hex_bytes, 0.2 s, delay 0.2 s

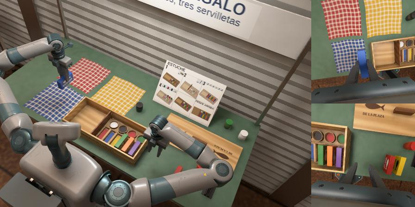R 96 1246 700, 0 100 0, 86 0 -51, 44. L -442 1123 1097, 0 100 0, 87 0 -49, 27. Base. Camera 1390, 6 77 64, 100 -8 0

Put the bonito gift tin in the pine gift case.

806A0B80E7FB805809A717FE8047FE800800800D69800800800
